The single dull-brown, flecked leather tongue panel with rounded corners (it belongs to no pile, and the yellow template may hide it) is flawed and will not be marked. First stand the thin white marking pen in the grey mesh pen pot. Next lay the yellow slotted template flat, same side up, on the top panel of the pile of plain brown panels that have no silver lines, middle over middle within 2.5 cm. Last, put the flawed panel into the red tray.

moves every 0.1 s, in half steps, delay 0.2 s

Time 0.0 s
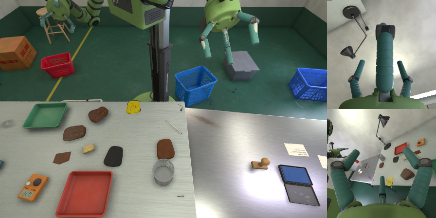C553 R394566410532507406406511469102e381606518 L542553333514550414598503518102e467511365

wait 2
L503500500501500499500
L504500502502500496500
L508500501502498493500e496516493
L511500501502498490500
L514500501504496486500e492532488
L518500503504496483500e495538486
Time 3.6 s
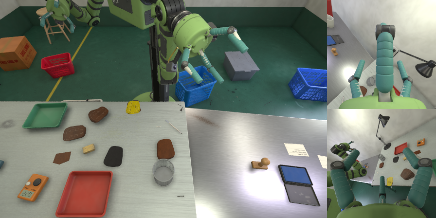C553 R394566410532507406406511468102e381606518 L530554314546523414461419457102e504607380

L448628495554558447500e607502566
L464624508550554453500e605490562
L473622518548552458500e603482559
L480620529549550462500e596474554
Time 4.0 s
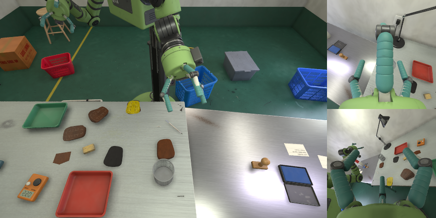C553 R394566410532507406406511468102e381606518 L517576311526541413422455456102e521611392

L486618539549546465500e589466549
L493614546549544467500e582462545
L500610554547540472500e577458541
L504602558547538474500e572454535
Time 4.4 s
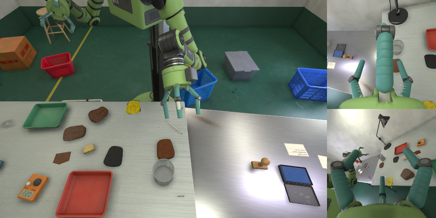C553 R394566410532507406406511468102e381606518 L514595315514560421405485472102e537607402

L508596563545534479500e565452531
L510586566544532480500e558452526
L513578566542530484500e551454524
L515568565539526487500e544456520
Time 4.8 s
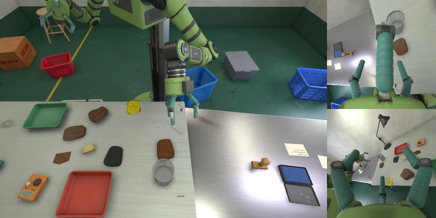C553 R394566410532507406406511468102e381606518 L514612325509577437400504491102e549600408

L516562563536522489500e539458516
L516554560533520489500e536460513
L517546555529518490500e531464510
L514536549526516493500e525468507
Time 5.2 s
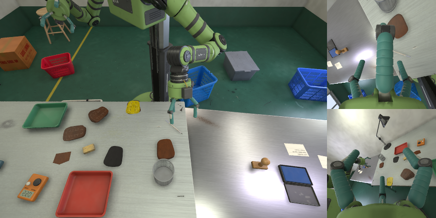C553 R394566410532507406406511468102e381606518 L517624336507588454401512508102e557593412

L513530542522512494500e519472507
L511524536519510497500e515476505
L510518529516508497500e511482503
L507512520e507488502
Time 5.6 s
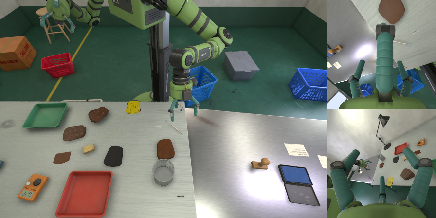C553 R394566410532507406406511468102e381606518 L519630343508594466403514518102e561587414

L505508512e506490500
L502504506e501496501
L500502503501500499500
hold
